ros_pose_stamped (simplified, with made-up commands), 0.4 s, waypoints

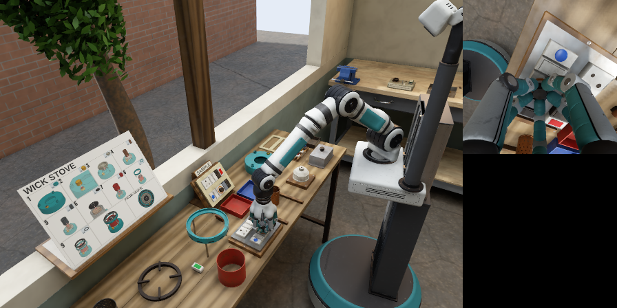R 458 457 66, 0 0 -100, 79 -61 -1, 21, tips 0 -18 146, 17 -6 145, 11 15 146, -11 15 146, -18 -6 146. Base. Camera 156 1370 1056, 36 -76 -54, -92 -39 -5
pose: {position: {x: 0.4582, y: 0.4575, z: 0.0662}, orientation: {x: -0.897, y: -0.443, z: 0.001, w: 0.003}}
gripper: {position: 0.0208}
thumb: {thumb_x: 0.0000, thumb_y: -0.0176, thumb_z: 0.1461}
index: {index_x: 0.0168, index_y: -0.0055, index_z: 0.1455}
middle: {middle_x: 0.0108, middle_y: 0.0153, middle_z: 0.1457}
ring: {ring_x: -0.0114, ring_y: 0.0151, ring_z: 0.1457}
little: {little_x: -0.0176, little_y: -0.0059, little_z: 0.1456}
base: {forward: 0.0000, left: 0.0000, turn_left: 0.000}

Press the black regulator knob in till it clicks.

pose: {position: {x: 0.4579, y: 0.4577, z: 0.0668}, orientation: {x: -0.895, y: -0.447, z: 0.000, w: 0.002}}
gripper: {position: 0.0269}
thumb: {thumb_x: 0.0000, thumb_y: -0.0216, thumb_z: 0.1460}
index: {index_x: 0.0205, index_y: -0.0064, index_z: 0.1460}
middle: {middle_x: 0.0126, middle_y: 0.0170, middle_z: 0.1461}
ring: {ring_x: -0.0131, ring_y: 0.0169, ring_z: 0.1461}
little: {little_x: -0.0204, little_y: -0.0069, little_z: 0.1458}
base: {forward: 0.0000, left: 0.0002, turn_left: 0.000}
